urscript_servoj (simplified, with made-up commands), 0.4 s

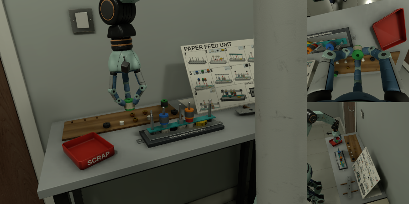R joints -30 24 104 -6 46 -15, 408 235 150, 0 -1 -100, 66 76 -1, 26, tips 0 -21 146, 18 10 146, -19 10 146. Torso joints 271. Base. Camera -199 371 357, 89 -31 -34, -36 -93 -7
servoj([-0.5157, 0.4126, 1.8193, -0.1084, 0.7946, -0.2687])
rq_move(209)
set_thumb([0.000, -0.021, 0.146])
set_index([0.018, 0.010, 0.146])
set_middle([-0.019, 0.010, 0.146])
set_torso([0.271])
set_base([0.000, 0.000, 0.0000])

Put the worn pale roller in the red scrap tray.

servoj([-0.6663, 0.5744, 1.6069, -0.1244, 0.8509, -0.2041])
rq_move(235)
set_thumb([0.000, -0.012, 0.142])
set_index([0.005, 0.002, 0.139])
set_middle([-0.006, 0.003, 0.140])
